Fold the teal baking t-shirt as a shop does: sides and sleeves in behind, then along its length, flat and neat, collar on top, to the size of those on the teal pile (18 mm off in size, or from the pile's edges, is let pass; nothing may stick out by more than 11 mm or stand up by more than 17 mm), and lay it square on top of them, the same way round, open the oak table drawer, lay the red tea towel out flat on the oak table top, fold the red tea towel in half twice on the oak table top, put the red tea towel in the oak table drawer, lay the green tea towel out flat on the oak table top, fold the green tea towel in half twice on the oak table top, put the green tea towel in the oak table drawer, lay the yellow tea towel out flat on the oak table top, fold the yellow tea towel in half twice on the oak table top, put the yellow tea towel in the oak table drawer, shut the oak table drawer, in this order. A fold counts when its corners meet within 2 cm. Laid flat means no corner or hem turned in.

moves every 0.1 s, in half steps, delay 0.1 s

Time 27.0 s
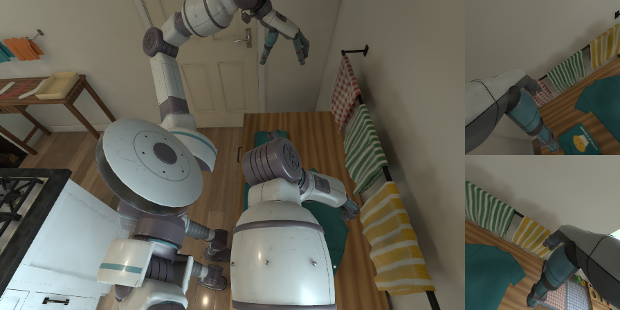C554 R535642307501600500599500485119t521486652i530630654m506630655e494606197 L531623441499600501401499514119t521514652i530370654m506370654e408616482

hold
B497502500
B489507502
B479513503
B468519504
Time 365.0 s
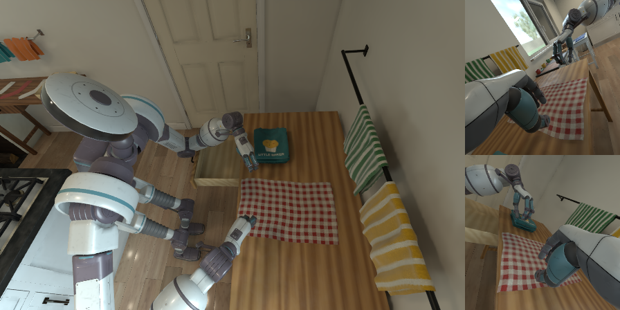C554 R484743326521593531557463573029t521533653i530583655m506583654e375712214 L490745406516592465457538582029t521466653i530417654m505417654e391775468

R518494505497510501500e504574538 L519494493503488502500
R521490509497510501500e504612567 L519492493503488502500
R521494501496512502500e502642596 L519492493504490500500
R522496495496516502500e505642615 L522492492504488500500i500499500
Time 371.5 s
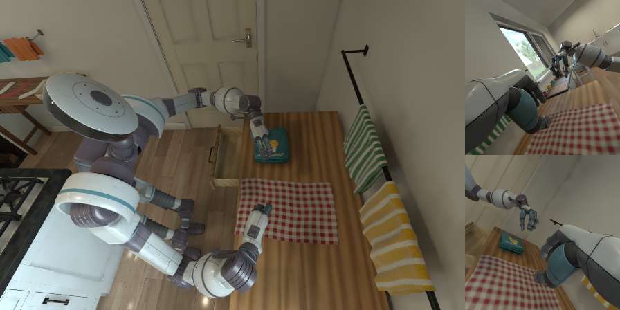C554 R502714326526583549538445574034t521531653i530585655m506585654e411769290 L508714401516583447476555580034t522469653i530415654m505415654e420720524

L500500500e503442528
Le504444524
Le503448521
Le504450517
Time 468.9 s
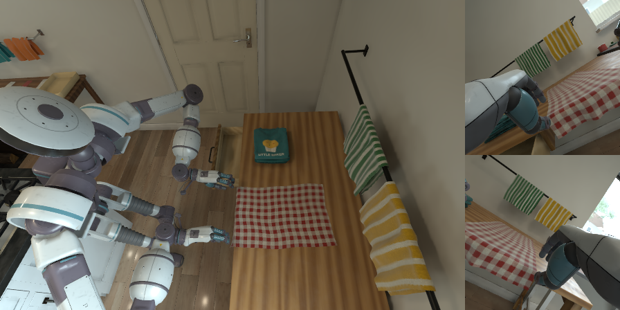C554 R456760321560580494579439493038t521528653i530587655m506588655e388702215 L459762389561579495421561507038t521471653i530413654m506412654e414702504

R550472504503500525500i500501500e524454499 L548470495503500525500t500502500i500498500e518450505
R568476506503500525500t500498500i500502500m500502500e533454504 L568474494503500525500t500503500i500497500m500498500e523448498
R584478506501498524500e540454512 L582476491501500524500e526448493
R594482508501498524500t500498500i500503500m500502500e546458518 L593478489500500526500t500502500i500498500m500498500e530452486
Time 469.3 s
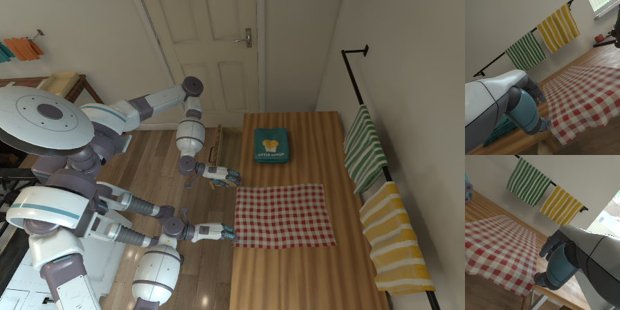C554 R465754321544590496589456492043t521526653i530589655m506590655e394692215 L468756388545589497411545508043t521474653i530410654m505410654e418692505

R600484507504500524500i500501500e549460524 L599480487501500524500t500502500m500498500e534454481
R600486507504500524500t500497500i500502500m500503500e548464529 L599484487501502524500t500502500i500498500m500498500e535460475
R596490507502500523500t501498500m500501500e547468530 L593488489501502524500e535464472
R588496507503500518500t501497500i500502500m500502500e543478533 L587494490501500520500t500502500i500498500m500498500e534474469
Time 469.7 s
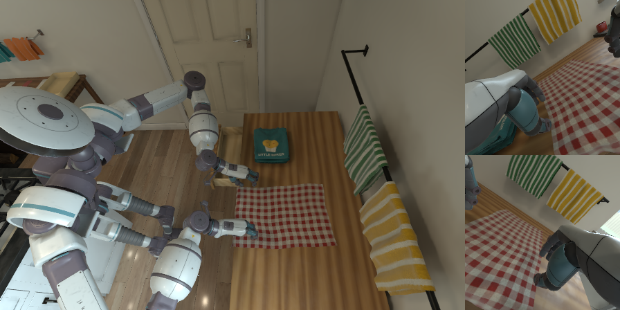C554 R485751323527596498596473491047t521524653i530592655m506592655e404684220 L488753385528596498404528509048t521476653i530408654m505408654e426682500

R584502506501500513500t500499500e539486532 L582498491501500513500e531484467
R581508504501500510500t500498500i500502500m500502500e536492533 L578506490501500510500t500502500i500498500m500498500e529490469
R581512504501500510500e537496535 L579510492501500510500e529494466
R581516504502500508500t500498500i500502500m500502500e537500538 L580516490501500510500t500502500i500498500m500498500e529498462
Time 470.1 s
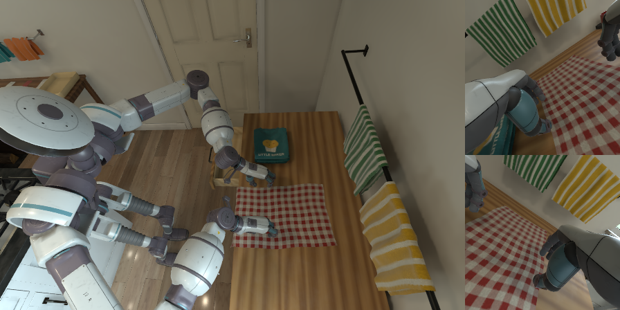C554 R503751325515599499598485491051t521522653i530594655m506594655e413680228 L506753383515599499402515509052t521478653i530406654m505406654e433678493

R582518505502500508500e538500541 L580518490499500509500e532498458
R579524503501500510500t500498500i500502500m500502500e538504544 L579520492499500509500t500503500i500498500m500498500e530500457
R579524503501500510500i500501500e537506545 L576522492502500508500t500502500e530504453
R577526502502500508500t500497500i500502500m500502499e535508549 L575524491502500508500t500502500i500498500m500498500e530506450
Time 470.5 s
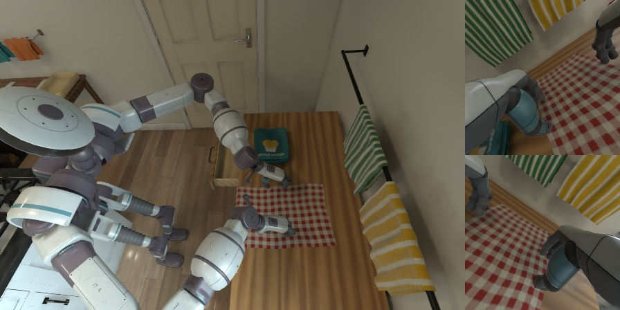C554 R520755326506600500599494491055t521521653i530596655m506596655e422680237 L523756381507600499401507509056t521480653i530404654m505404654e440677484

R573530502500500507500t500498500e534510550 L573528490502500508500e529508447
R571534501500500504500m500501500e531514551 L569532492500500507500e526512448
R567540500501500503500e530520550 L564538493e522518450
R557542501 L556540494500500500500
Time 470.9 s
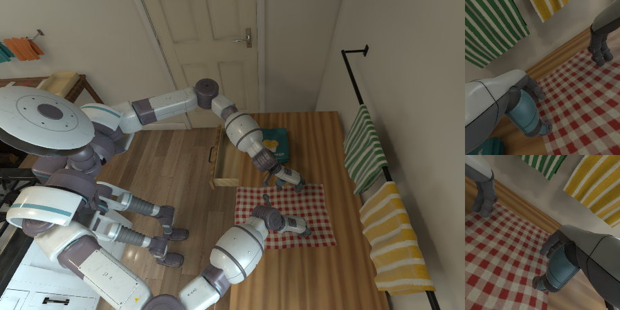C554 R538762326499600501600501492059t521518653i530597655m505598654e432682251 L540763379499600500400499509059t521481653i530402654m505402655e448679470

R545542500500500500500 L547540494500500500500
R534534498 L533534497
R523526498498502499500 L521526497
R510514499 L510514499
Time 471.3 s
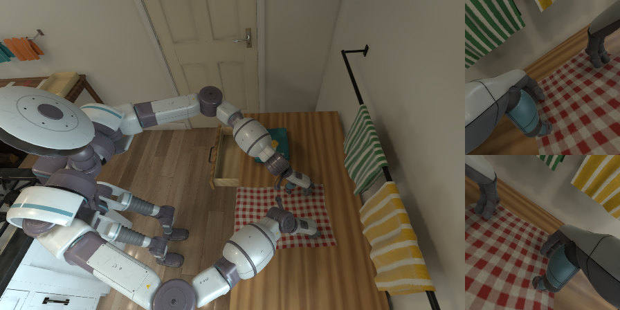C554 R547769327497600501600503492059t521518653i530598655m505598655e434686257 L549770378498600500400498509059t521481653i530402654m505402655e450683464

hold
hold
hold
hold
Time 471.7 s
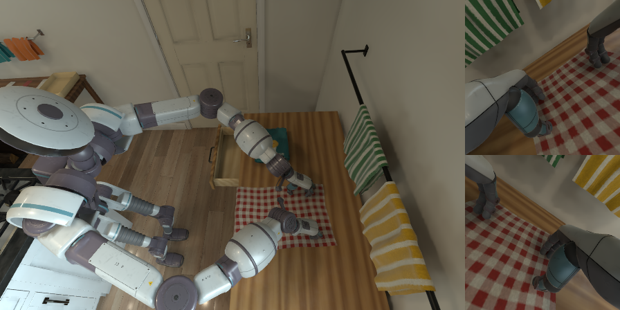C554 R548770327498600501600502491059t521518653i530598655m505598655e435687259 L551771378499600500400499509059t521481653i530402654m505402655e450684462

hold
R500502500 L500502500
L500502500
R500502500 L500504500
R500504500
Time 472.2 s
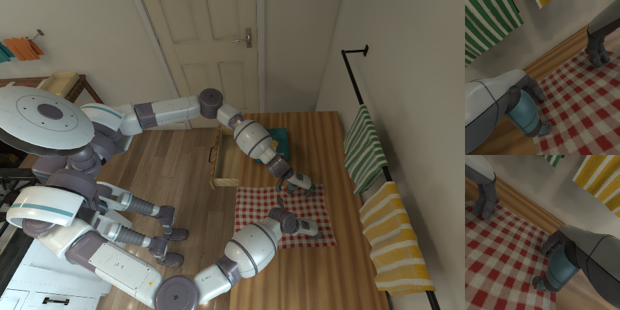C554 R548771326498600500600502491059t521518653i530598655m505598655e435687259 L550772378499600500400499509059t521481653i530402654m505402655e450684462

L500504500
Rm501501500
L500504500
hold
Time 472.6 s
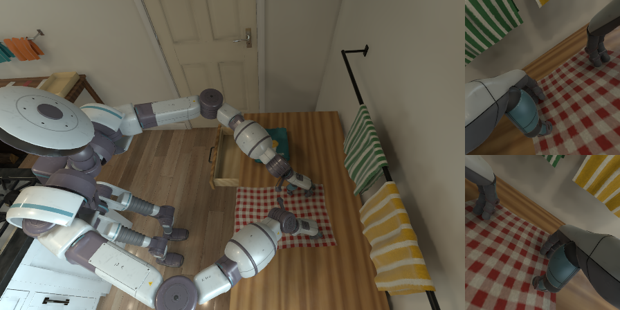C554 R548771326498600500600502491059t521518653i530598655m506598654e435687259 L550772378499600500400499509059t521481653i530402654m505402655e450684462

R503502499 L506504499
R509502497 L512504496
R520502494 L522504492
R528504490 L533504490
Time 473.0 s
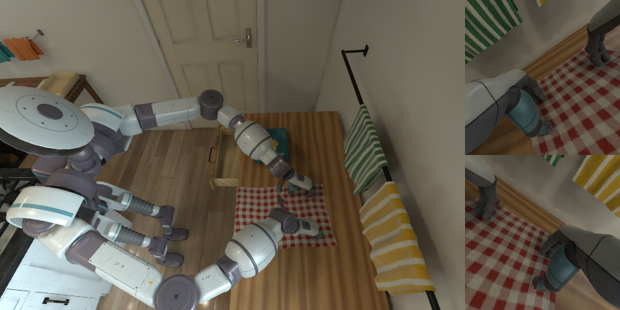C554 R550771326498600500600502491059t521518653i530597655m506598654e435688260 L553773377499600500400499509059t521481653i530402654m505402655e451685460

R533504490m499501501 L538504489
R534504488m499502501 L539504487
R534504488i500501500 L538502489500500500500
R534504488 L538504489
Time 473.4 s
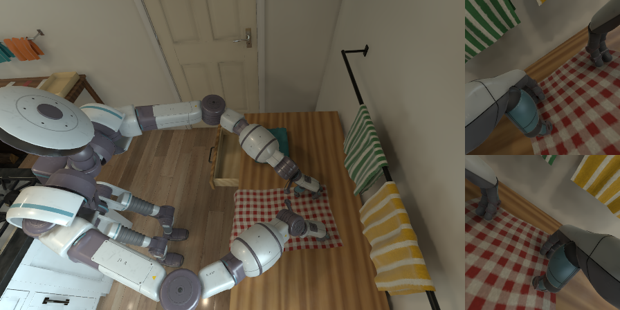C554 R557771324498600500600502491058t521518653i530597655m506597654e437688263 L560774375498600500400498509059t521481653i530402654m505402654e453687453

R530504491i500501500m500503501 L534504491
R523504491 L526504493
R515504495m500503501 L516506494m501499500
hold
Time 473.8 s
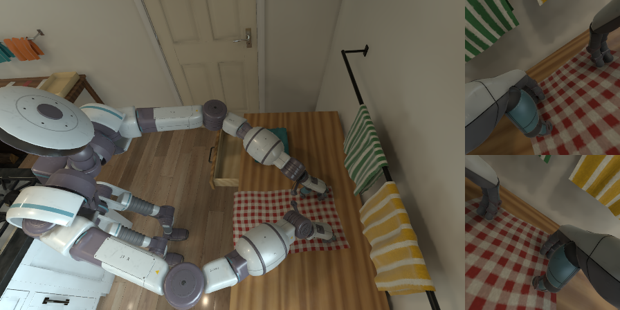C554 R562771322498600500600502491059t521518653i530598655m506597654e439689268 L567774373498600500400498509059t521481653i530403654m505402654e454688446

Rm500503501
L502504501
Rm500503501
Li500499501
hold
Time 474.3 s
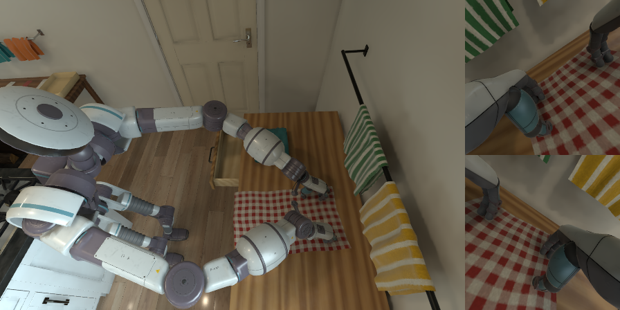C554 R562771322498600500600502491059t521518653i530598655m506598655e439689269 L567774373499600500400499509059t521482653i530403655m506401654e455688444

Rm500503500 Li500498501m499499501
Rm500503500 L500506500m499500500
L503506499
R501504498500502500500 L508506498502502501500i500498500
R502504497500504500500 L514506497502504501500
R502504497501506503500 L517506496501506503500
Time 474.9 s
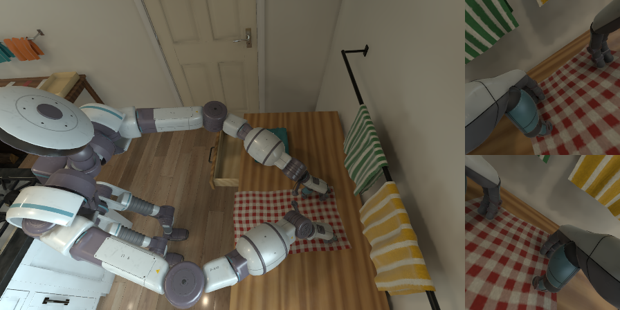C554 R563771321499600500599501489060t521518653i530598655m506600654e439689269 L569774372499600500401499511059t521482653i530403655m505402654e455689443

R504504498501506503500m500501501 L517506496499506502500i500498499
R504504498500506500500 L518506497500506500500
Rm500500501 L516504498
R502506497499504502500 L512504496500504500500i500498500
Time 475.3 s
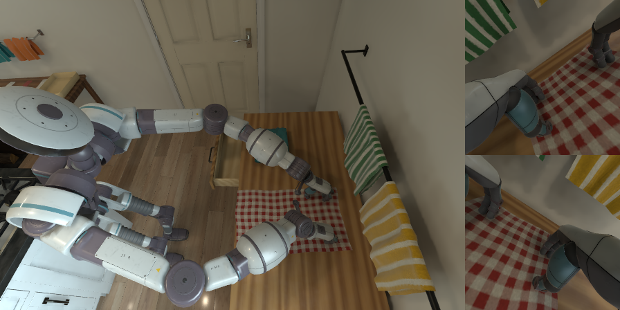C554 R563771321499600501599501486060t521518653i530598655m506599655e439689270 L572774372499600500401499515059t521482653i530402654m505403654e455689440

L508504498
Lm501499501
Li500499501
hold
R500504500
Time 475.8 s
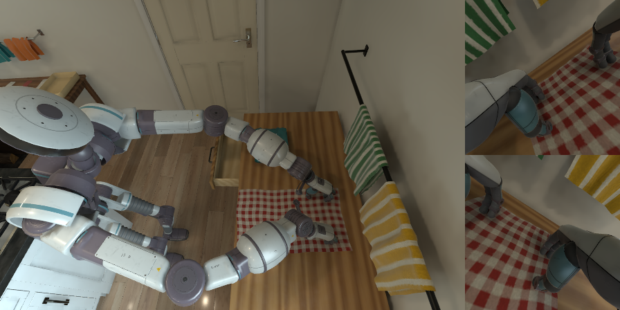C554 R563771321498600500599502484060t521518653i530598655m506599655e440689270 L573774372499600500401499516059t521482653i530401655m506403654e456690438

R496492500 L496490500501500503500m500498501
R490476501m499500500 L488472500
R478464500501500498500 L476460504500500500500i500501500m500499500
R466460502t500501500i500499500m500498499 L461460506499498497500m500501499
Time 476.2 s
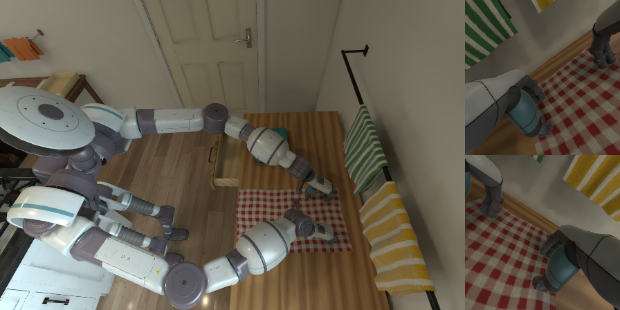C554 R561767321499600500599501484060t521518653i530598655m505599655e438687266 L571769372499600500401499516060t521482653i530401655m506401655e455687443

R454468501500498496500 L447468509499498494500i500502499m500502499
R447478501500496493500e475486443 L441476510499498494500t501499501i500501500e485480571
R439490499500496493500t500503500i500498500m500499500e471488441 L433488512499496494500t501498500i500502500e481484571
R435492498500498493500t500501500i500499500e469492442 L427490510499496494500t501494500i500504500m500501500e476490570
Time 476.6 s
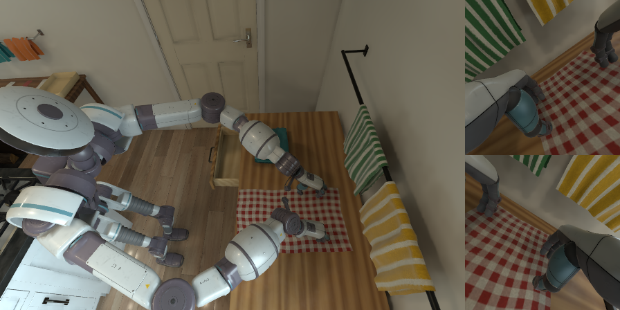C554 R550761321504600500599496486057t521519653i530597655m506597654e433684254 L558764374504600500401504514058t521481653i530403655m506403654e452683458

R428494497499498494500t500502500i500499500 L420490510500498493500t500500499i500501500m499500500e472498570
R422494495499496494500t500506500i500496500m500498500 L416490512500498493500t500496500i500503500m500502500e472500565
R419494496500496493500t500501500i500499500 L413492513499496494500t500501500i500499500e470500562
R418498495502498494500t500503500i500497500 L410498514500496496500i500501500m500501500e469506556
